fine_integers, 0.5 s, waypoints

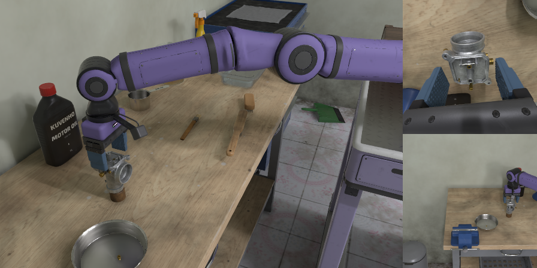R 723 -803 135, 1 -1 -100, 100 6 1, 72. Camera 1234 -332 622, -76 -35 -55, -42 91 -1
72277,-80288,13535,21427,22736,-4,7172

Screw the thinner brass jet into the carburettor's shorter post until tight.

72333,-80334,12653,22529,21858,63,7172
